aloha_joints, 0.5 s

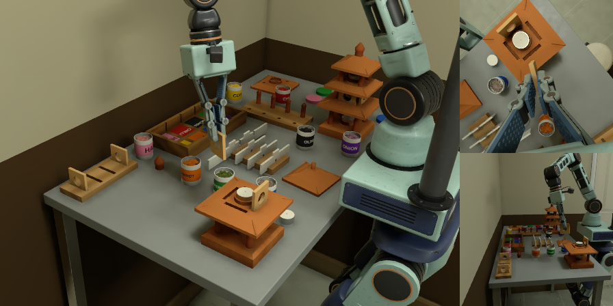R joints 11 26 60 100 -8 71 -104, 337 300 235, -24 11 -96, 43 90 0, 6. Torso joints 399. Base. Camera -215 1094 748, 47 -72 -51, -83 -56 4
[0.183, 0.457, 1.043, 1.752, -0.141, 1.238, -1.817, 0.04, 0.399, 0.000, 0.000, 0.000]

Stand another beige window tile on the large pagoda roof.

[0.235, 0.414, 1.178, 1.815, -0.150, 1.317, -2.081, 0.00, 0.399, 0.000, 0.000, 0.000]
